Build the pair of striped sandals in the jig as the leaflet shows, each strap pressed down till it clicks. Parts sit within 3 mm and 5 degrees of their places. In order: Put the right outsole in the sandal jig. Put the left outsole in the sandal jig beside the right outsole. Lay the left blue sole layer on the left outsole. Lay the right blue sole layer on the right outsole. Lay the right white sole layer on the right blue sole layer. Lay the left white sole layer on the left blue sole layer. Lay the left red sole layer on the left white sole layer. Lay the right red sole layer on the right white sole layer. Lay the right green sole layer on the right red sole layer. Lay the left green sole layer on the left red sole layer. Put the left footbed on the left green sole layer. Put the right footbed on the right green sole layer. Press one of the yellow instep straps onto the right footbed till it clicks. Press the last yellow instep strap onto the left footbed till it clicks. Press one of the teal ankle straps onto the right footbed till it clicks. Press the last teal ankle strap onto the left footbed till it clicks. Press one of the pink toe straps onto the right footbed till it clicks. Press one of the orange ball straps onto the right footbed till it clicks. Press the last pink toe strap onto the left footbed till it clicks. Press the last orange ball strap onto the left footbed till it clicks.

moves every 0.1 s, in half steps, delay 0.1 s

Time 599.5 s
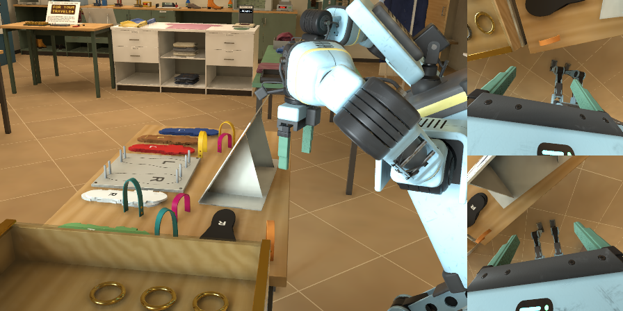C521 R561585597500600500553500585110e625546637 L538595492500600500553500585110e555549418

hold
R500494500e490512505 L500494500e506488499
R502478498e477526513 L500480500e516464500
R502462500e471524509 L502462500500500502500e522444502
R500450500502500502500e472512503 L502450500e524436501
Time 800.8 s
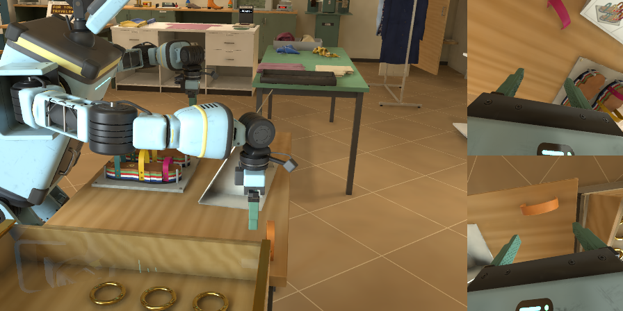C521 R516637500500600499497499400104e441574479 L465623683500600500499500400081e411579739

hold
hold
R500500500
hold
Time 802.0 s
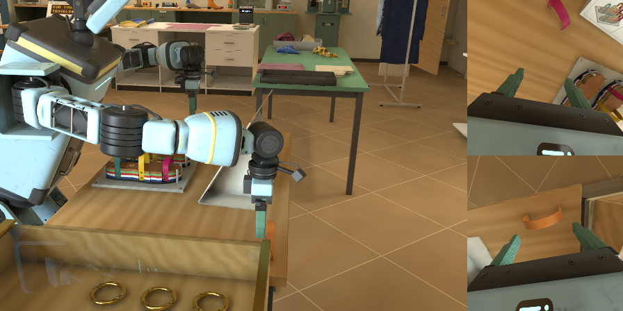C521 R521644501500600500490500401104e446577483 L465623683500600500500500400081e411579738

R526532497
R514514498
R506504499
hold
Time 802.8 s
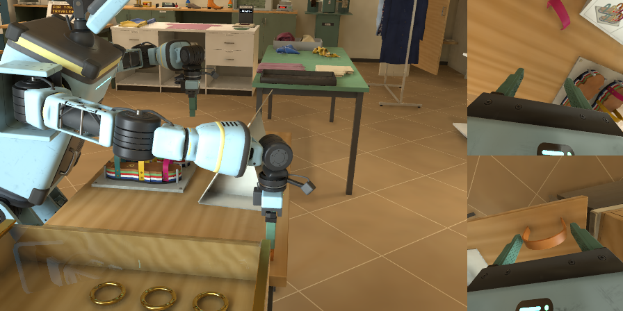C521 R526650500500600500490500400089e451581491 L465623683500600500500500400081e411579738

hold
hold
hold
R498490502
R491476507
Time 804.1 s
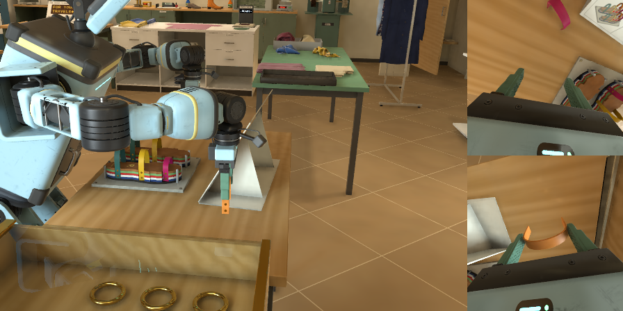C521 R496630526501600499492499400085e438571475 L465623683500600500500500400081e411579738

R405502609502498502500e518498518
R423504607e534498537
R441500607500498502500e546494553
R454502610e554494569
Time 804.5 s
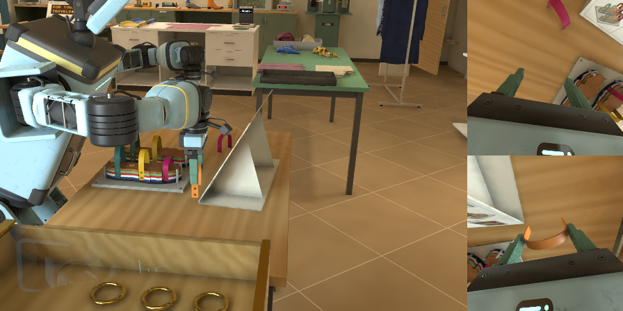C521 R477630549501600500493500400085e441569478 L465623683500600500500500400081e412579738

R469502608500498500500
R491502606
R509500606500498500500
R517500605
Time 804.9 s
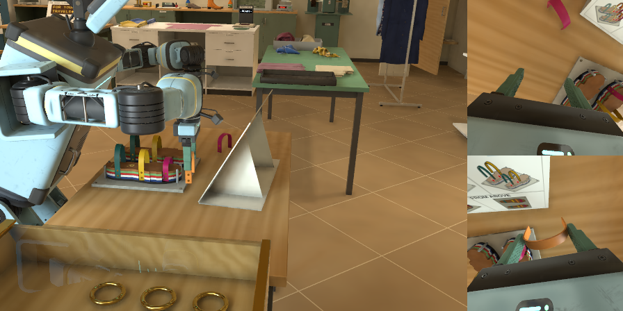C521 R472630573500600500494500400085e453569495 L465623683500600500500500400081e411579738

R519500603502498500500e535498599
R518498593e526498588
R516498573e516496569
R511498545e509500545
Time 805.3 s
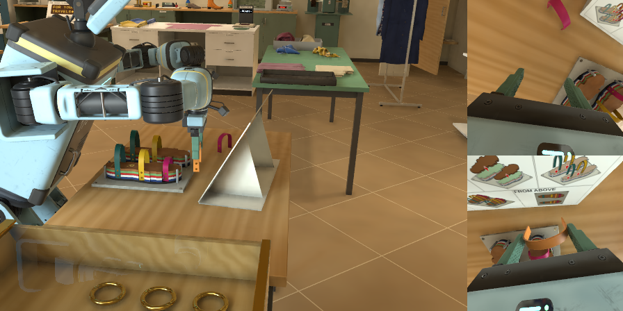C521 R476630594500600500495500400085e461569516 L465623684500600500500500400081e412579738

R506500519e502498518
R501502506500498500500e501502506
hold
R500502500500500500500
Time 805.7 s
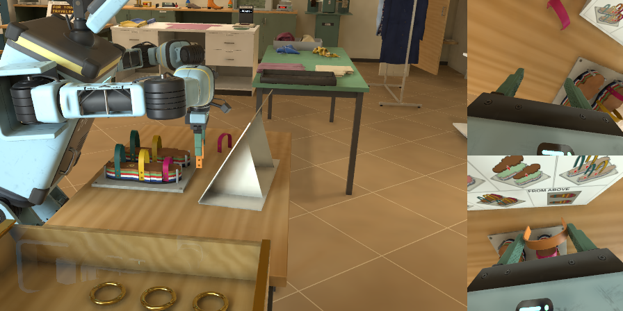C521 R477630598500600500496500400085e462568523 L465623683500600500500500400081e411579738

hold
B498501499
B492507493
R498500500 B483515484
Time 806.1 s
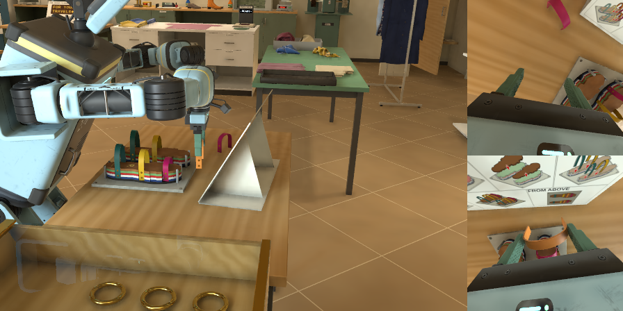C521 R477630598500600500495500400085e462569523 L465623683500600500499500400081e411579738

B475522476
B469527471
B468528471
B472525474
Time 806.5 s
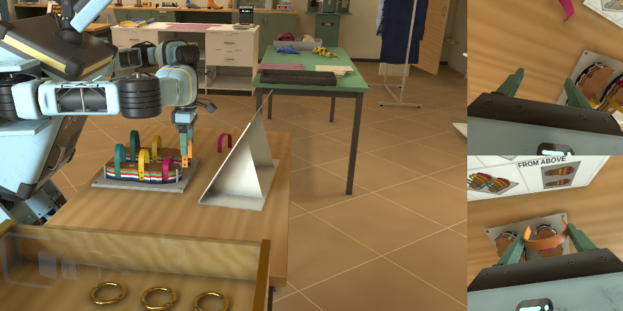C521 R465630600500600500488500401085e447569525 L460623686500600500492500400081e411579744

B481517482
B492508492
hold
hold
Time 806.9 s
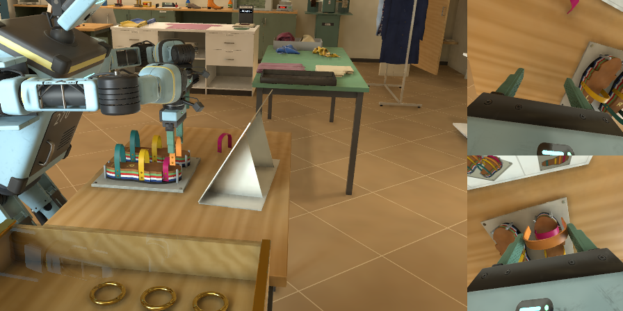C521 R458630603501600500483500401085e434569529 L456623689500600500487500401081e410579749

hold
hold
hold
hold
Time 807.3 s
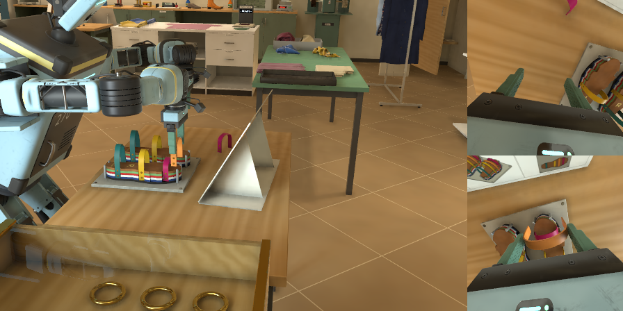C521 R459630602500600500483500401085e435569529 L457623688500600500487500401081e410579749

hold
R488486501
R470474505
R443476508
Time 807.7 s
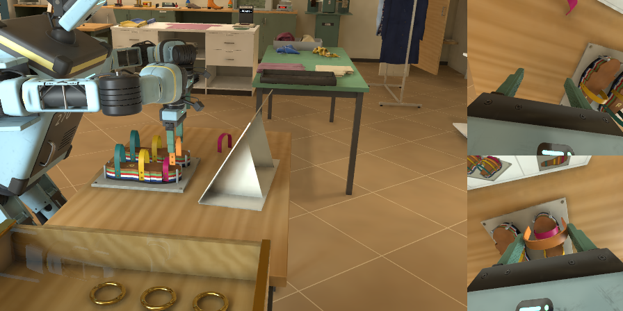C521 R457628602500600500483500401085e434568529 L457623688500600500487500401081e410579749

R422488508
R432510507500500502500
R456532507
R480536504
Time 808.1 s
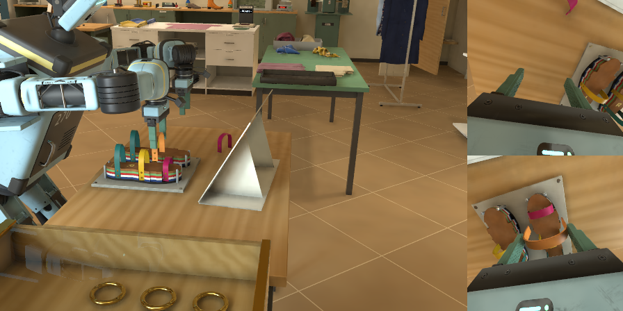C521 R443628604500600500483500401085e434566527 L457623688500600500487500401081e410579749

R496528500
R500518500
R500510500
R500504500
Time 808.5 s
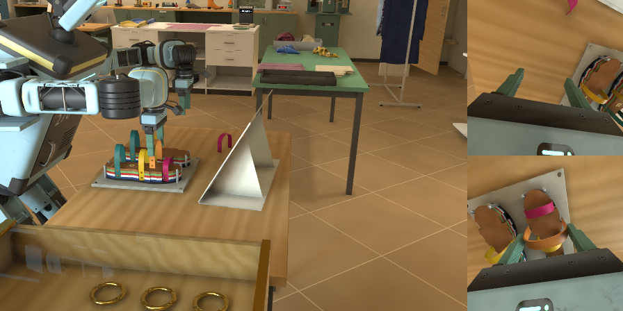C521 R442633605500600501483500401085e434570528 L457623688500600500487500401081e410579749

hold
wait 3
R500504500
R500510502
R500514502
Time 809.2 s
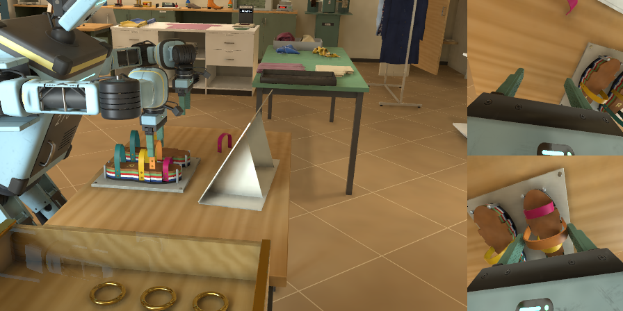C521 R442634605500600500483500401085e434571528 L457623688500600500487500401081e410579749

R502514500
R502512500
R500512500
R500514500
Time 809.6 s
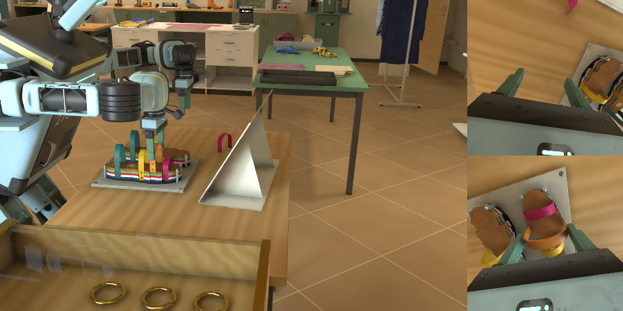C521 R442636605500600501483501401085e435572528 L457623688500600500487500401081e410579749

R500514500
R500514500
R500514500
R500514500
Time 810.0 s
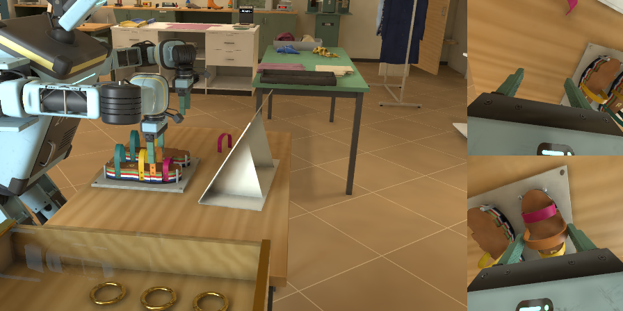C521 R442640605500600501483501401085e435574528 L457623688500600500487500401081e410579749

R500514500
R500514500
R500512500
R500512500
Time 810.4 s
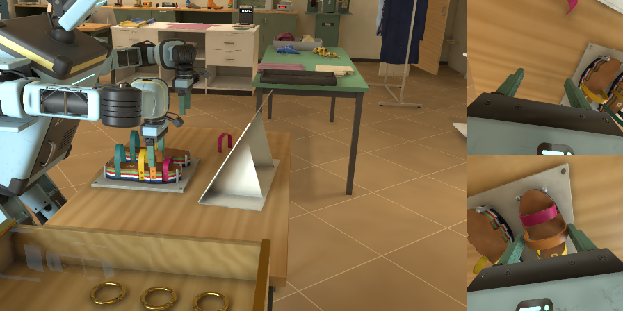C521 R442643605500600501483500401085e435576528 L457623688500600500487500401081e410579749

R500514500
R500514500
R500516498
R500518498500500500500
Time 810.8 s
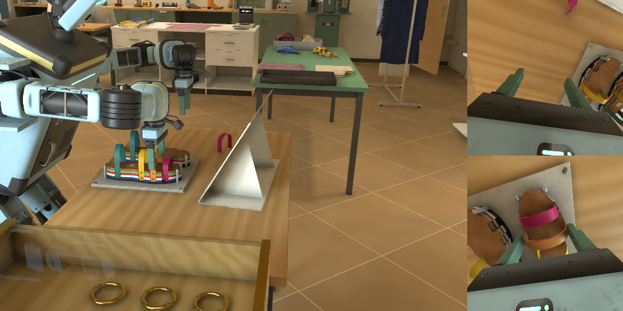C521 R442645605500600501483501401084e435577529 L457623688500600500487500401081e410579749

hold
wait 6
R500522498
R500524498
hold
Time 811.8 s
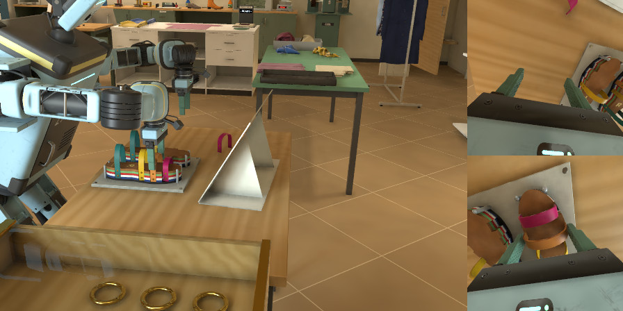C521 R442645605500600501484501401084e435577528 L457623688500600500487500401081e410579749

hold
hold
R502512498 L510500501500504500500
R502502498500500500517 L522500502500510500505
L551500503500522500500
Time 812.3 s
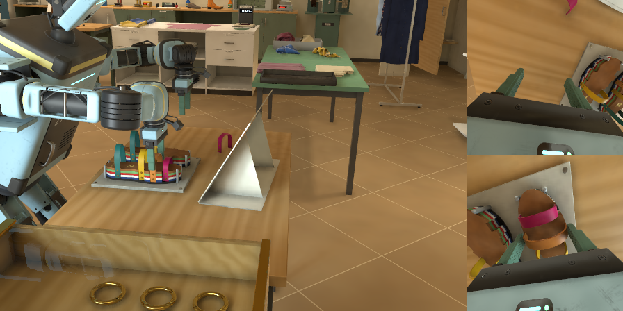C521 R442645605500600501484501401084e435577528 L457623688500600500486500401081e411579749

R502500498 L577502504500536500500
R500494500 L597506504500548500500
R500482500 L603516505500550500500
R500458498 L585540505502542498500
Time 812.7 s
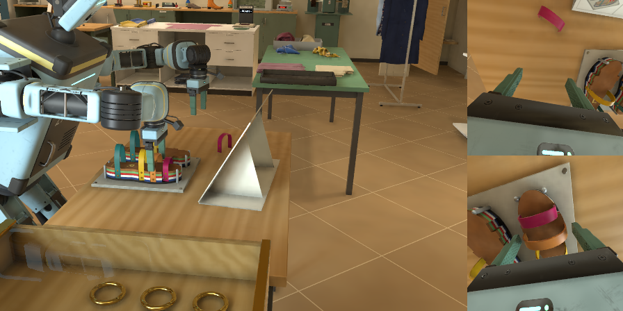C521 R442644605500600501483501401101e435577528 L473623689499600499462499408086e419581743

R497432492 L559564504502530498500
R495416472 L530568503500516498500e513516487
R494416448 L512562501
R491440415498498502500 L502538500
